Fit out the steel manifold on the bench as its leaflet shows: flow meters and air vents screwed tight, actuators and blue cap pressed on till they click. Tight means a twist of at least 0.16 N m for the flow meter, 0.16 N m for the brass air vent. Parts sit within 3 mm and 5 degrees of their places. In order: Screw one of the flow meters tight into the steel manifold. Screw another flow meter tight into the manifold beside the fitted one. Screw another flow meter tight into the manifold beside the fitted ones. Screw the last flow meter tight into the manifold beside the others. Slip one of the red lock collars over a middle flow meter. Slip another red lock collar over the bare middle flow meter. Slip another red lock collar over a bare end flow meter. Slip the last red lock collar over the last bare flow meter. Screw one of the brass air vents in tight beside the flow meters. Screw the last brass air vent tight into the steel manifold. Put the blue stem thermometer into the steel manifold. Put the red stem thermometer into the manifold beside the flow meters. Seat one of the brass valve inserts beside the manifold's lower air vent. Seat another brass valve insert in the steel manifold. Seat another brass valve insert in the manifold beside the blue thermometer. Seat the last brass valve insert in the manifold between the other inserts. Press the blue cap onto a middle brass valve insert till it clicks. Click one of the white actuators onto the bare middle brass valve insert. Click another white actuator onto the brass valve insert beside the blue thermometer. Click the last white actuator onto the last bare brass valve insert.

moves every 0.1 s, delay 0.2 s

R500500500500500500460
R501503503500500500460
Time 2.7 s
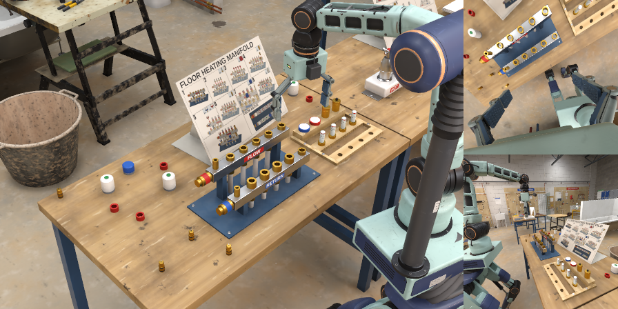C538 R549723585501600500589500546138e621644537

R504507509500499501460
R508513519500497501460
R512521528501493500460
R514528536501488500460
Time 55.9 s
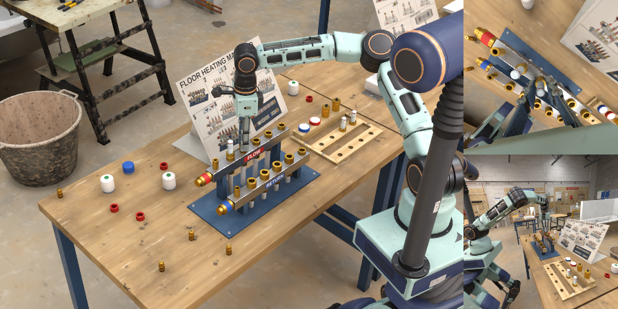C538 R511766609500600500508500600025e598686605

R499500500500557500500e497486489
R499500500500558500500
R499500501500558500500e497487488
R499500501500557500500
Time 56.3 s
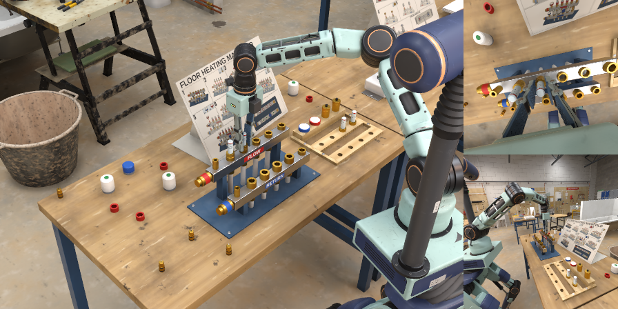C538 R511766609500600500582500557025e597680600

R500499501500558500500
R500499501500557500500e496488486
R500499501500558500500
R500499501500558500500e495490486
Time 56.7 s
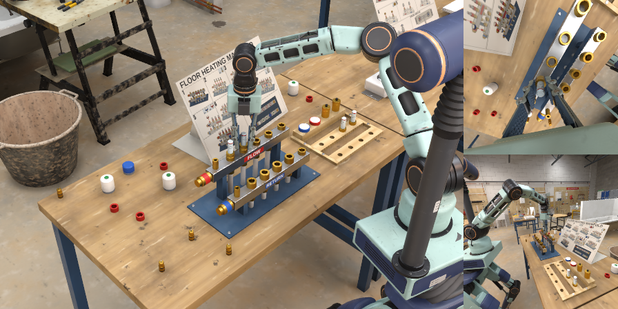C538 R511766609500600499596500474025e595675594

R500499500500558500500
R500499500500558499500e494491486
R500500500500557499500e491490482
R500500500500547500500e489488477
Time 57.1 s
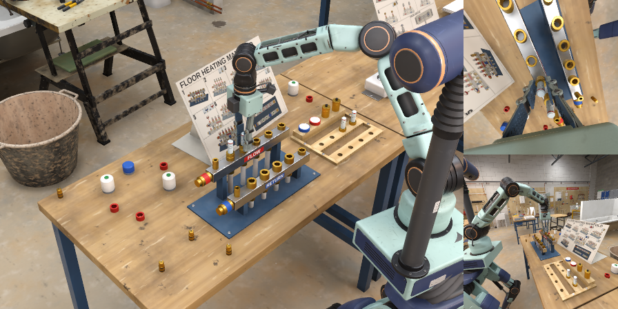C538 R511766609500600499542500409026e592671588

R500500500501533500500e489488475
R500500500500523500500e486489473
R500500500500513500500
R500500500501505500500
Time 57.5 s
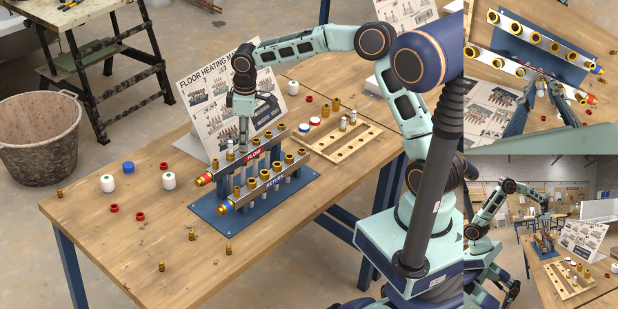C538 R511766609500600499482499402025e587666578

Re498499495
hold
hold
R500500500500501500510
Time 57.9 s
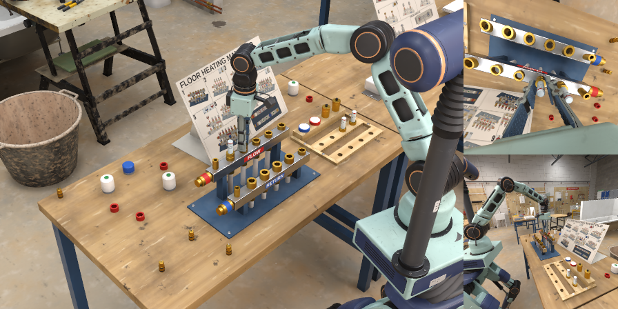C538 R511766609500600500475500403025e586665575

R500500500500501500509
hold
hold
hold
hold
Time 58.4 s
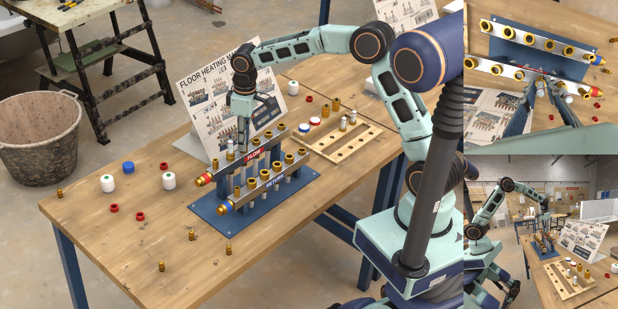C538 R511766609500600500475500403025e586665575

hold
hold
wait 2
R500492500500498499500
R500482500500494499500e499495491
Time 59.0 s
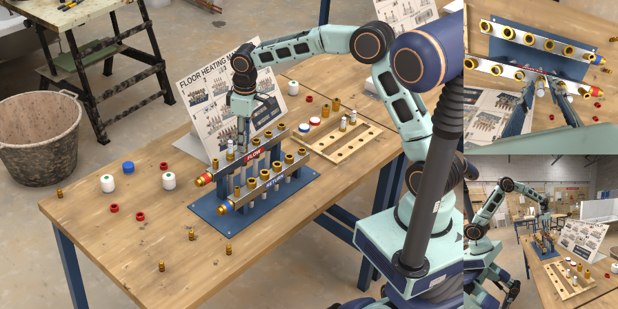C538 R511766609500600500474500403034e586665575

R500472499500485500500
R501466500500476500507
R505471504500475500500
R510480509500476500500
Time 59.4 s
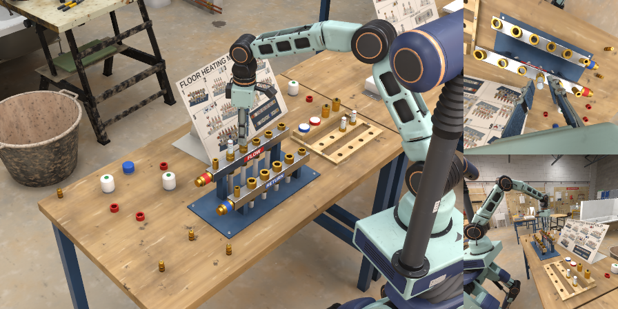C538 R511755609501600500495500400034e587662573

R522491517500471499500
R534499527500463499500
R541506533500457500500
R545510536500453500500
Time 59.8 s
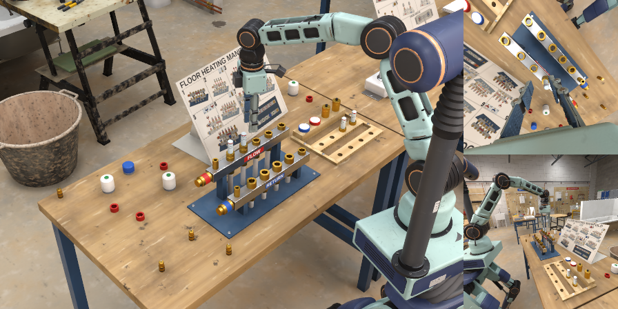C538 R520750616501600500540500408041e594660575

R546513536500451500500e529501518
R545514536500450499500
R546516537500450499500
R545517536500450499500
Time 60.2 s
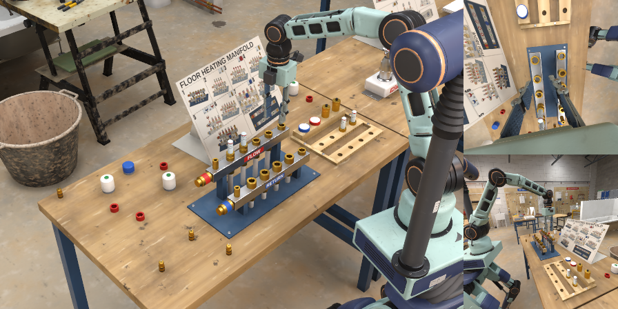C538 R540755632500600500591500458041e607660581

R544518535500451500500
R545519535500450500500e530512523
R544519535500451499500e530515524
R545519536500451499500e529518523
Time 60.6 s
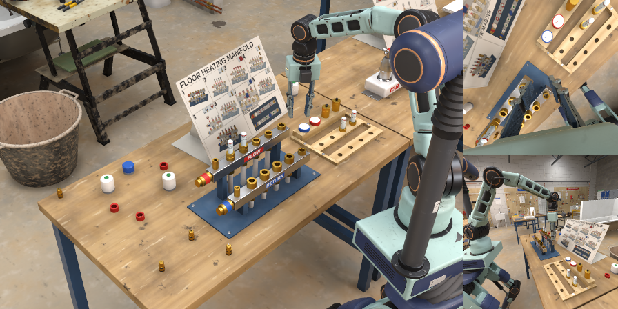C538 R559763647500600500595500532041e619664590

R545520536500450499500e530520522
R545521535500450500500e531523521
R543522534500451500500e530525520
R542523534501452500500e528527519
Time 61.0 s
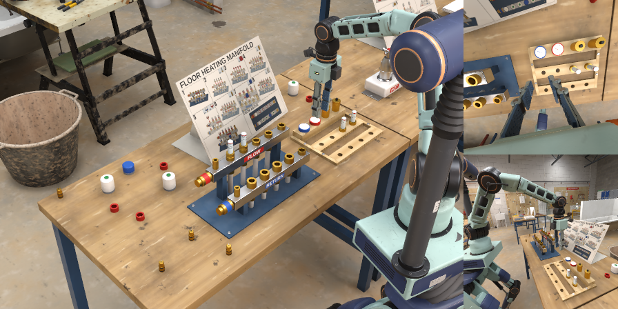C538 R581773665500600499539501592041e633673600

R538522531501456500500e525526517
R533521525501463499500e520525514
R522518517501477499500e512518509
R513514510501490500500
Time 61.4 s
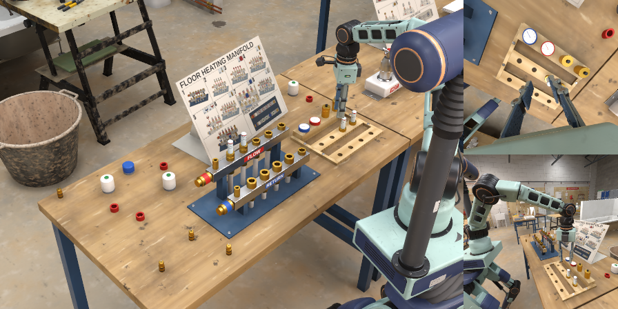C538 R596781676500600499484501599041e644685608

R506507505501497500500
hold
R499500500
hold
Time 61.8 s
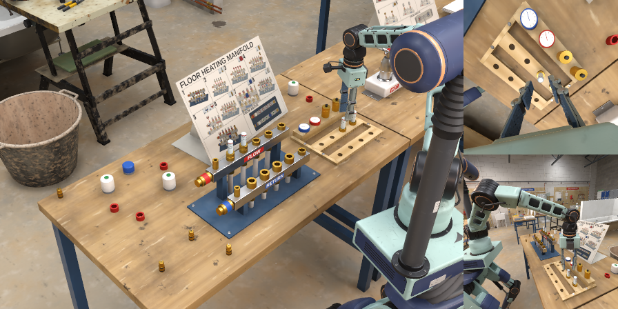C538 R599785679500600500475500597041e646688610

R500501500
R499508500
R498518499
R498527500
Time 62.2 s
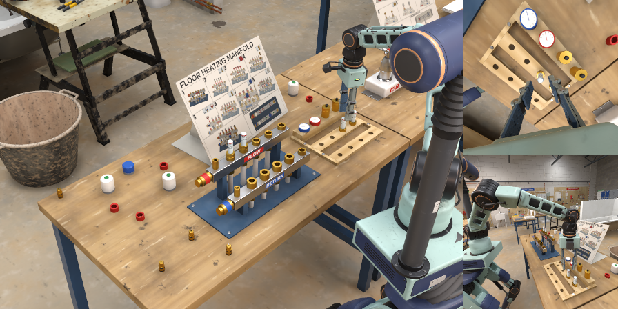C538 R599786679501600500475500597041e645688610

R500532500
R500527500500499500500
R500517500
R500507500
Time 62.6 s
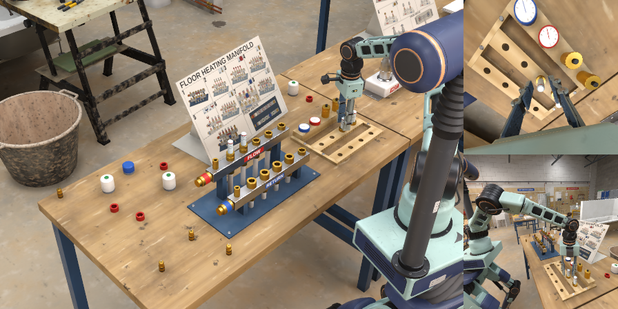C538 R599799679501600500474501597041e644694613

hold
R500500500
R500500500500500500460
hold
hold
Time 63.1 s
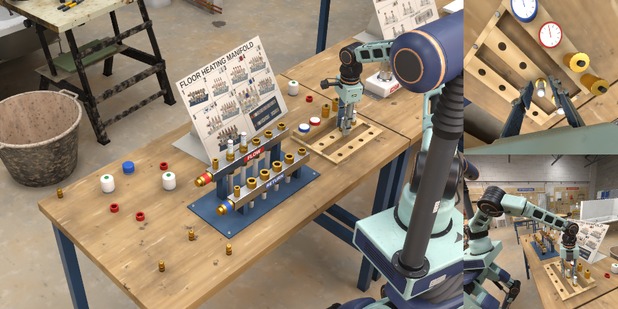C538 R599800679501600500474500597041e644694614

hold
hold
hold
hold
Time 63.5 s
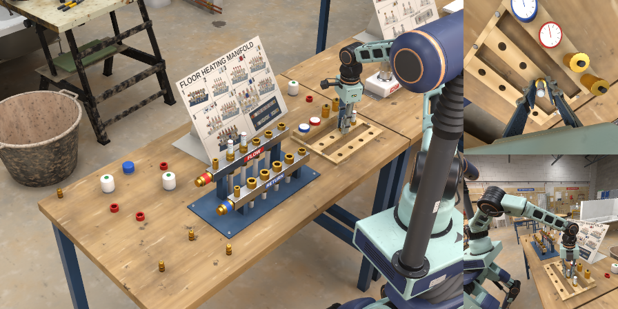C538 R599801679501600500474500597025e644694614

hold
R500492500
R499482499500499500500
R494468495500494500500e501485492
R486458490500486500500e501482490
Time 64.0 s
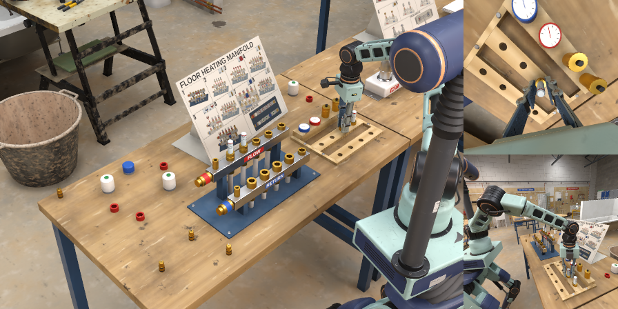C538 R599797679501600500474500596025e644692613

R478457483500473499500
R470459476499461499500
R464464472499455500500
R461469471499453500500e494492495
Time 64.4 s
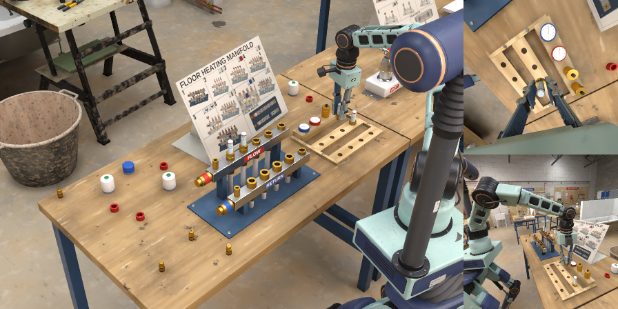C538 R589779672501600501439500579025e644684608

R459472469499452500500e492496498
R457475467499452500500e489497500
R456478466499452500500e486498502
R456481466499452500500e484501503
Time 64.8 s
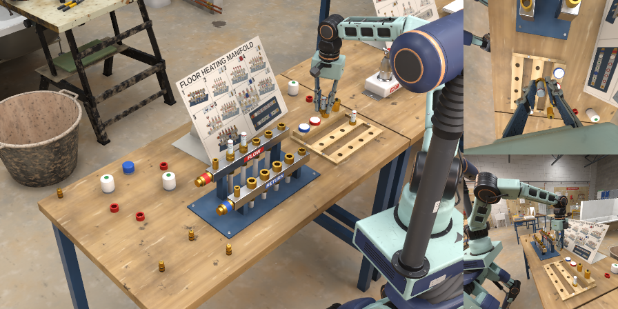C538 R572766658501600500402501519025e640681606

R455484465499452500500e481503505
R456486466499453500500e479505506
R456487466499453500500e475507506
R455490465499453500500e472509506
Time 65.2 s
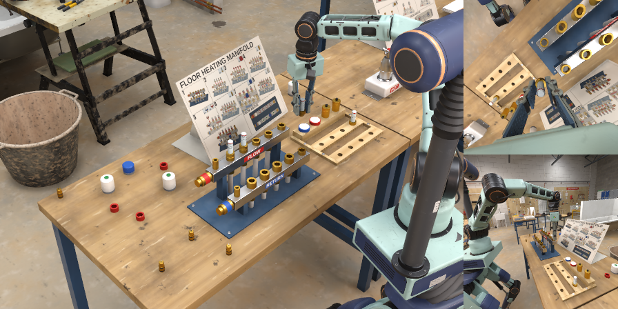C538 R552758643501600500415501448025e632681608

R453493464500452501500e469510506
R455497465500455501500e468513506
R459502467499464500500e467530514
R464507472499475500500e468554523
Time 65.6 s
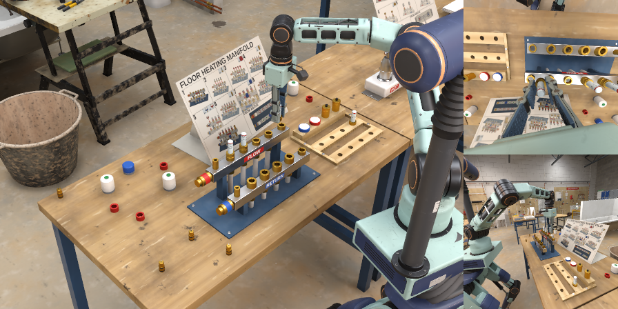C538 R532755627501600500470500405025e618686610

R474512481500486501500e475550519
R486515491500495501500e487528509
R496509496500498500500
R499504499
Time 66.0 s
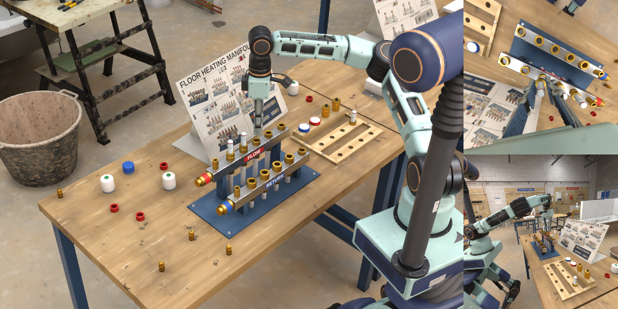C538 R521760619501600500494500400025e607703617

hold
hold
R500504500500501501500
R500507500
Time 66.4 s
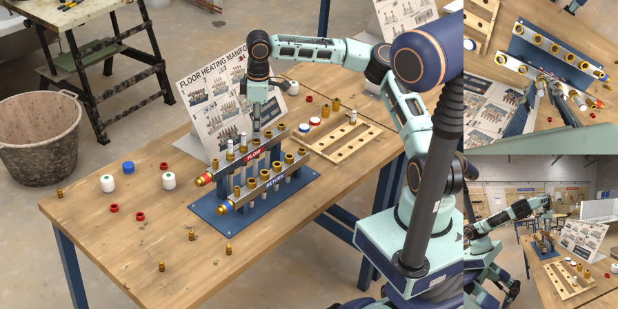C538 R521761618501600500495500400025e607704617

R500508500500501501500
R500507500
R500506500
R500505500500502500500
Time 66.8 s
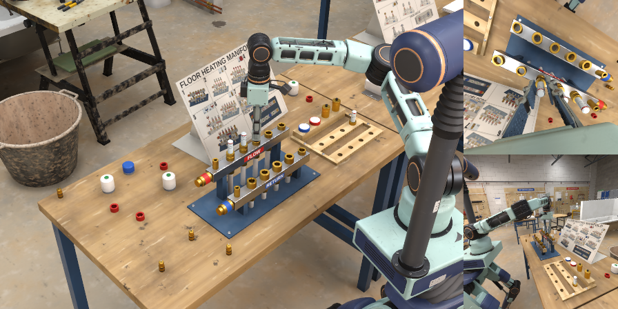C538 R521764618500600500494500400025e608705618

R500503500500512500500
R500503500500525500500e500497499
R500503500499540500500
R500503500499553500500e500492497
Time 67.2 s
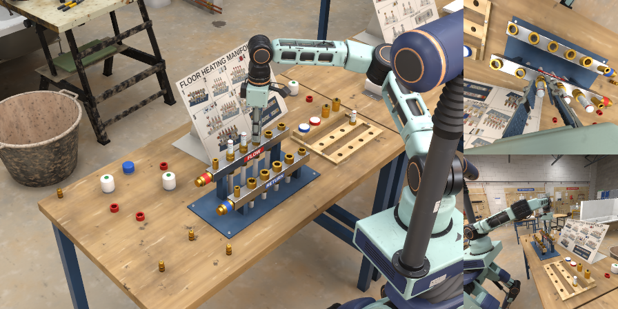C538 R521764619499600500467500405025e608705618

R500503500499557499500
R500503500499558499500e500488495
R500503500499559500500
R500503500500559500500e500488495
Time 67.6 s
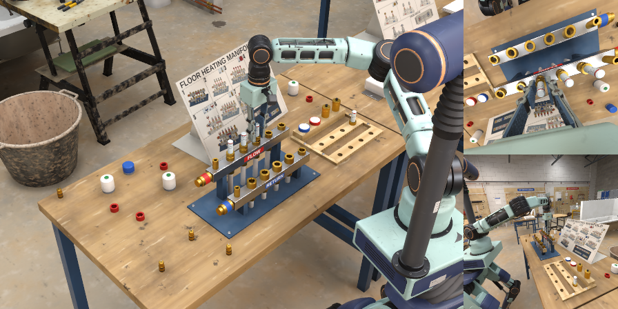C538 R521764619500600500412500452025e608700616

R500503500499558499500
R500503500499559500500e499487493
R500503500500558500500
R500503500500559499500e498486492
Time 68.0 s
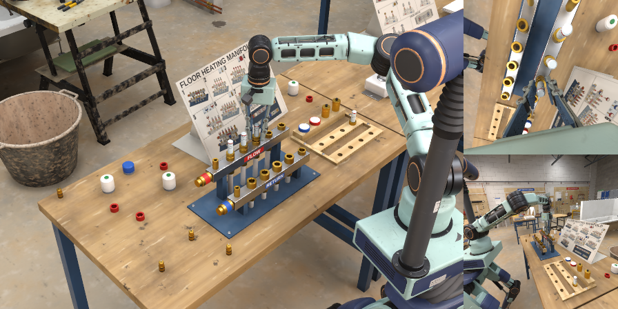C538 R521765618499600500412500547025e609694613

R500503500499558499500
R500502500499558500500
R500502500499559500500e497486490
R500502500499558500500
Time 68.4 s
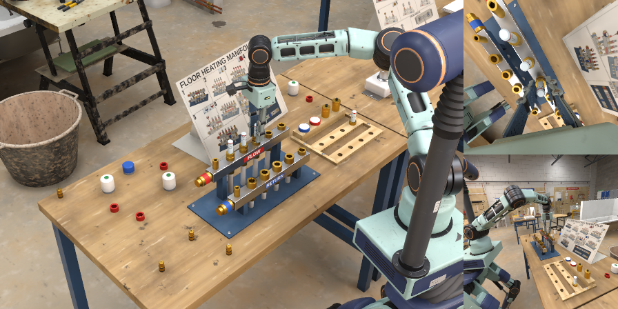C538 R521765619500600500470500595025e608686609

R500502500499558500500e496486489
R500502500499558499500
R500502500499558500500e494487488
R500502500500558500500
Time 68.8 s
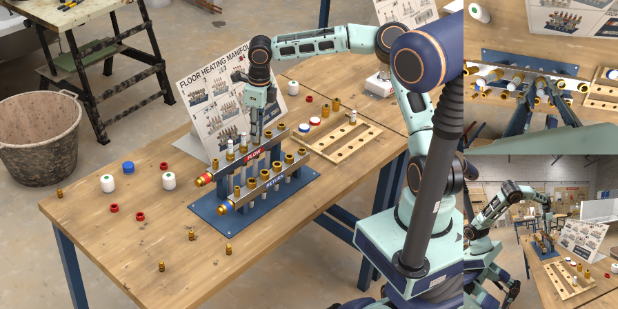C538 R521765619500600500554500584025e606680603

R500502500500558500500e494487487
R500502500499558500500
R500502500499558500500
R500502500500559500500e493489486
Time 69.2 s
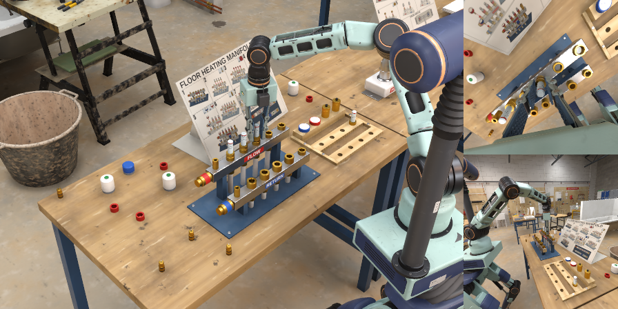C538 R521765618500600500599500512025e604674598

R500502500500558500500
R500501500500557500500
R500501500500558500500e492491487
R500501500500558500500
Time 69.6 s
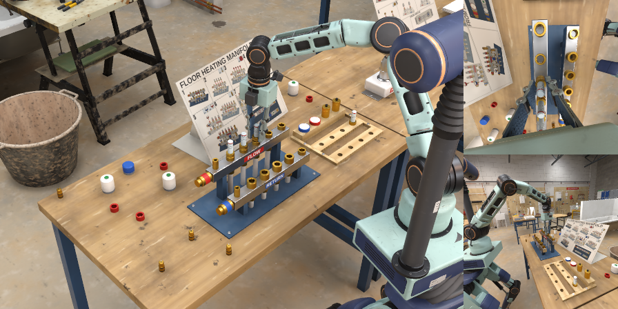C538 R521765618500600500572500431025e600669591

R500501500499557500500
R500501500499556500500
R500501500500545499500e487492481
R500502500500532499500e482492476
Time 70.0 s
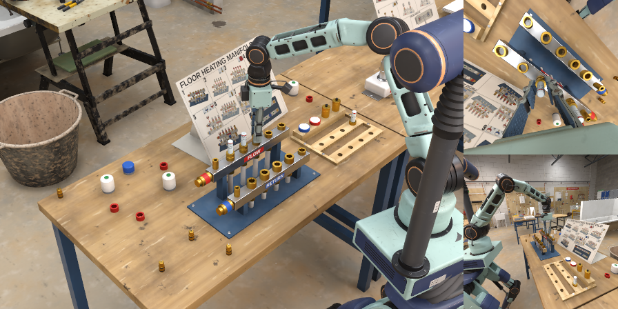C538 R521765618499600500495500400025e597666585

R500501500500518500500e486494480
R500501500500507500500
hold
hold
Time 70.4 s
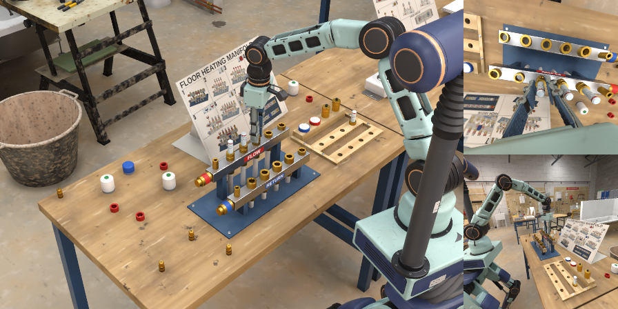C538 R521765618500600500464500407025e592663578

R500501500500499500510
R500501500500499500509
hold
hold
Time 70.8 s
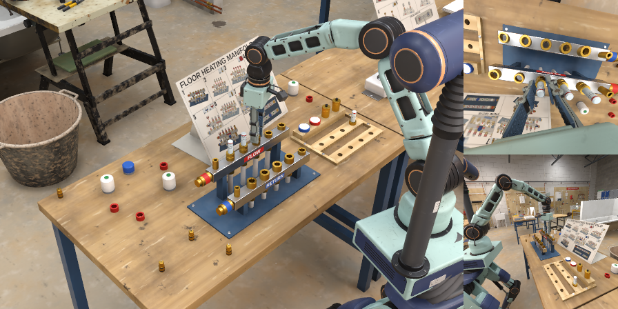C538 R521765618500600500464500407034e592663578

R500500500500496500500
R500499500500485500500e497499497
R500498500500470500500
R499498500500456500500
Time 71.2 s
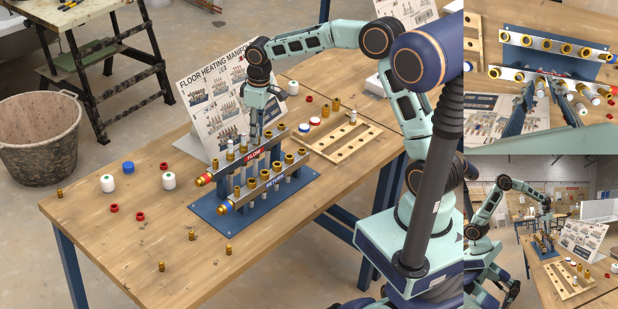C538 R521765619500600500474500403034e592663577

R500500501501447500500
R500501500501443500500
R500500499500442500500e508505513
R500500500500442500500
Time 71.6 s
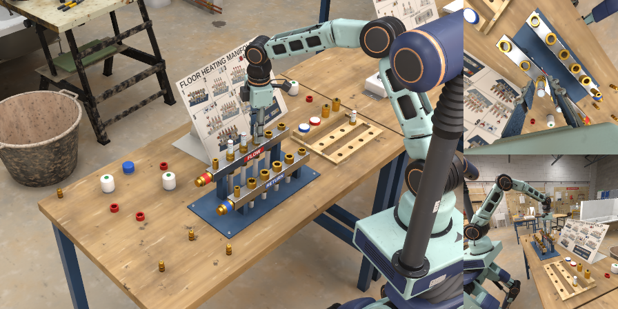C538 R521765618500600500547500412034e594664580

R500500501500442500500
R500500500500442500500e508507514
R500500500500443500500
R500500500501442500500
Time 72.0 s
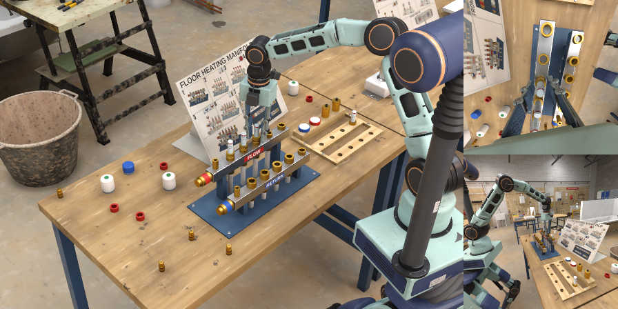C538 R521765618500600500598500480034e597666586

R499500500501442500500e508508515
R500500500500442500500
R501501501500443500500
R500501500500442500500e508512515
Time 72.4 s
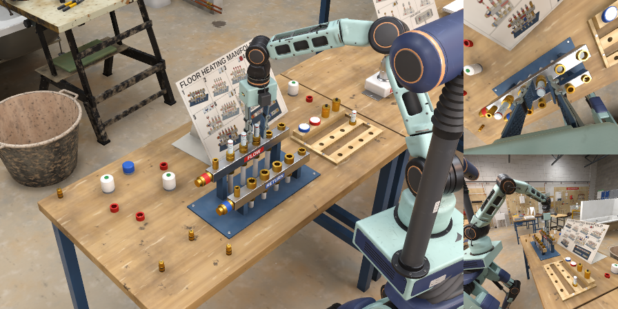C538 R521765619500600500570500571034e601670592

R499500499500442500500
R500500500500443500500
R500500500501443500500e506513515
R500500500501442500500
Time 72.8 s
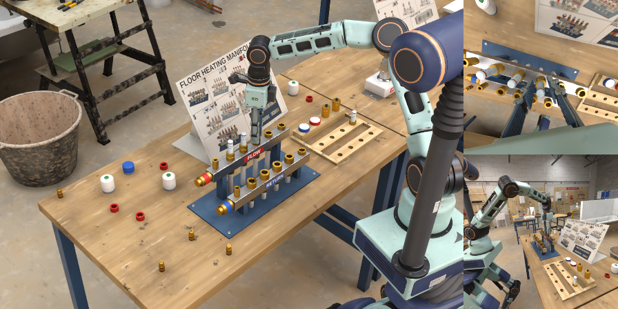C538 R521765618500600499502501600034e604674598

R500501500500441500500
R500501500500442500500e505515514
R500500500501442500500
R500500500501443500500e504516512
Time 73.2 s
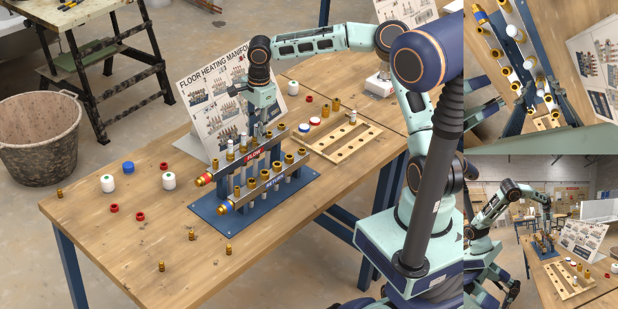C538 R521765618500600500423500564034e606681604

R500500499500442500500
R500501500500442500500
R500500500501442500500e502516511
R500500500501443500500
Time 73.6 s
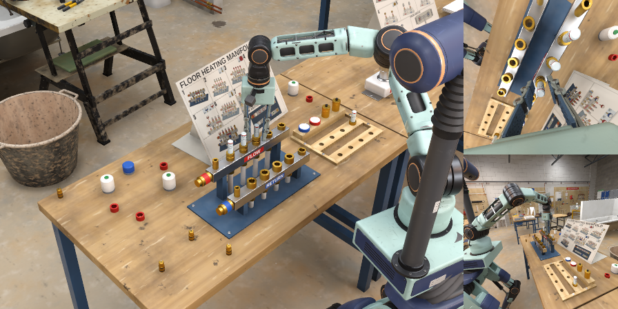C538 R521765619500600500402500482034e608687609

R500501500500443500500e501517510
R500501499500443500500e501522511
R500500500500447500500
R500500500500458500500e500514506
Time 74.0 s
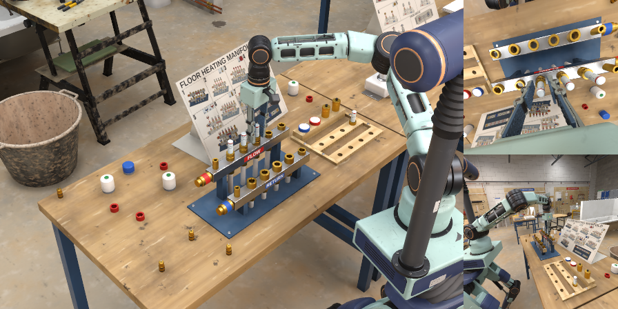C538 R521765618500600500451500413034e609696614

R500500500500472500466e500513506
R501501500501487500500
R500500500500497500500
hold
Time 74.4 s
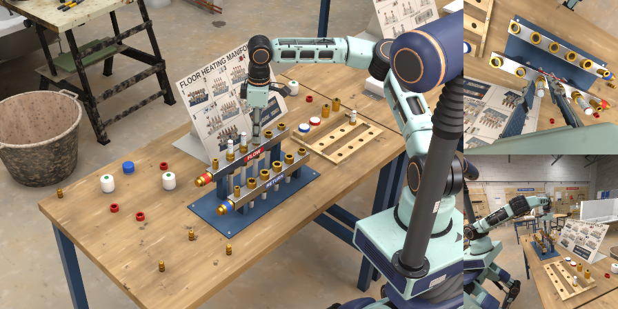C538 R521765619500600500493500400025e609700616

R500500500500500500500
hold
R500500500500505500500e500502501
R500500500500516500500
R500500500500529500500
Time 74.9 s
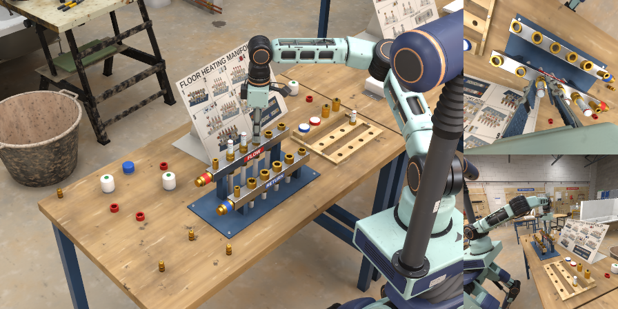C538 R521765619500600500493500400025e608701616

R500500500500544500500e500489495
R500500500499554500500
R500500500499557500500e499488494
R500500500499558500500
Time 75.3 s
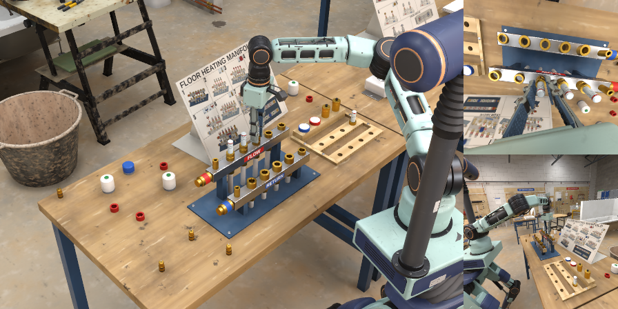C538 R521765618500600500443500418025e609696614

R500500500499558500500e499486493
R500500500500557500500
R500500500500558500500e498485491
R500500500499558500500
